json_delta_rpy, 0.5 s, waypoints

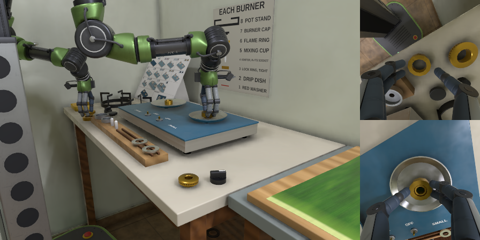R 422 -395 908, 0 0 -100, -51 -86 0, 38, tips 0 -28 145, 12 27 146, -12 27 146. L 230 136 859, 0 0 -100, 71 70 0, 58, tips 0 38 145, 12 -37 146, -12 -37 146. Base. Camera -264 -991 1131, 65 71 -27, 73 -69 -3

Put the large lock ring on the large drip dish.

{"right": {"position": {"x": 0.3, "y": 0.2, "z": 0.1}, "rotation": {"roll": 0.1, "pitch": -0.1, "yaw": 0.0}, "grip": 0.19, "thumb": {"thumb_x": 0.0, "thumb_y": 12.6, "thumb_z": -3.6}, "index": {"index_x": 0.0, "index_y": -9.1, "index_z": -2.0}, "middle": {"middle_x": 0.0, "middle_y": -11.0, "middle_z": -2.7}}, "left": {"position": {"x": 0.3, "y": -0.6, "z": -20.0}, "grip": 0.38, "thumb": {"thumb_x": 0.0, "thumb_y": -5.0, "thumb_z": 0.0}, "index": {"index_x": 0.0, "index_y": 5.0, "index_z": 0.0}, "middle": {"middle_x": 0.0, "middle_y": 5.0, "middle_z": 0.0}}, "base": {"forward": 0.0, "left": 0.2, "turn_left": 0.0}}
